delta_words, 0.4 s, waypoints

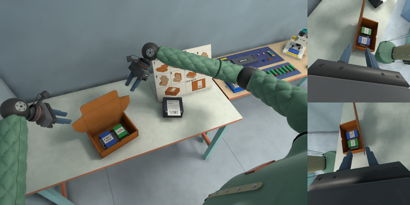R -97 742 691, -49 76 -42, -60 5 80, 40. L -371 742 486, 54 76 36, 61 -6 -79, 41. Base. Camera 1007, 3 78 62, 100 -4 0

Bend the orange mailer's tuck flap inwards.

R left 25 up 1 away 12 tipaway 1 close 40 L right 10 down 17 away 13 tipaway 1 cw 1 tipleft 1 close 7 B500500500
